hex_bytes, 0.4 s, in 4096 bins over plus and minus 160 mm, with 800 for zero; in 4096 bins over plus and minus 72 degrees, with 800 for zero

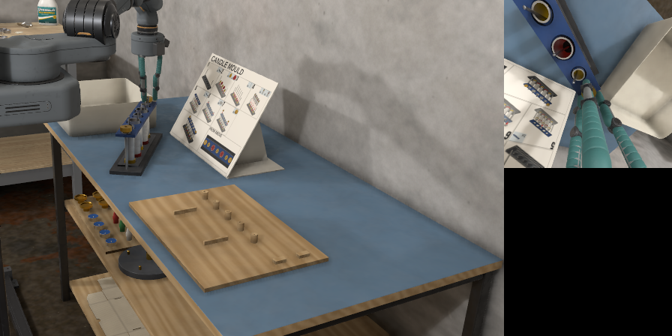R -306 552 1993, -1 100 0, -97 -1 -23, 30. Base. Camera 693, 2 37 93, 100 -5 0

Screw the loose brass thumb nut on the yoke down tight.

7F58028008008017FEA4D800800800
